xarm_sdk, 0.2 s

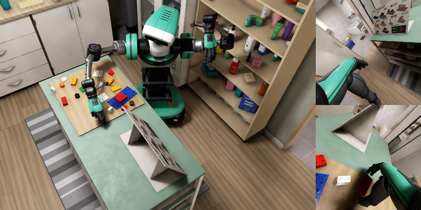R 685 -387 43, 1 0 -100, 93 36 1, 76, tips 14 1 124, 24 92 125, 7 92 125, -10 40 66, -21 40 59. L 426 280 280, 1 0 -100, -100 0 -1, 96, tips 15 12 123, 21 -106 124, 4 -106 125, -13 -107 122, -28 -104 102. Base. Camera 1725 -118 1412, -63 5 -78, 6 100 1
right.set_servo_cartesian([685.1, -386.5, 43.2, 179.4, 0.0, 110.9])
right.set_gripper_position(676)
right.move_thumb(14.5, 0.6, 124.1)
right.move_index(24.0, 91.8, 125.4)
right.move_middle(6.5, 92.1, 125.1)
right.move_ring(-10.0, 40.5, 65.7)
right.move_little(-21.3, 39.6, 59.0)
left.set_servo_cartesian([425.7, 280.3, 280.2, -179.6, 0.2, -89.9])
left.set_gripper_position(850)
left.move_thumb(15.1, 12.1, 123.0)
left.move_index(21.1, -105.7, 124.2)
left.move_middle(4.0, -106.2, 125.3)
left.move_ring(-12.5, -106.9, 121.5)
left.move_little(-28.1, -104.4, 102.2)
base.move(0.0, 0.0, 0.0)

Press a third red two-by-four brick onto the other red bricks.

right.set_servo_cartesian([685.2, -386.4, 43.2, 179.3, 0.0, 110.9])
right.set_gripper_position(658)
right.move_thumb(14.6, 1.8, 124.8)
right.move_index(24.0, 91.3, 125.3)
right.move_middle(6.4, 91.7, 125.4)
right.move_ring(-10.0, 40.5, 65.9)
right.move_little(-21.1, 38.6, 59.3)
left.set_servo_cartesian([425.8, 280.3, 280.1, -179.6, 0.2, -89.9])
left.move_thumb(15.1, 12.0, 123.1)
base.move(-0.1, -0.1, 0.0)
